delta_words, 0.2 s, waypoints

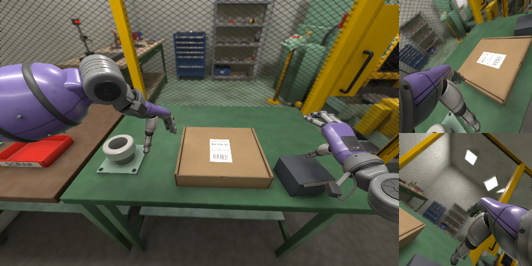R 338 295 350, 2 61 79, -4 -79 61, 96, tips 15 -13 123, 21 106 124, 4 106 125, -13 107 122. L -117 300 341, -3 100 -8, -51 -9 -85, 96, tips 15 12 123, 21 -106 124, 4 -107 125, -13 -107 122. Base. Head 0 39. Camera 461, 0 63 78, 100 0 0

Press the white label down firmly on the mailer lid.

R right 0t500500500i500500500m500500500r500500500 L left 34 up 10 away 5 ccw 3t500500500i500500500m500500500r500500500 B500500500
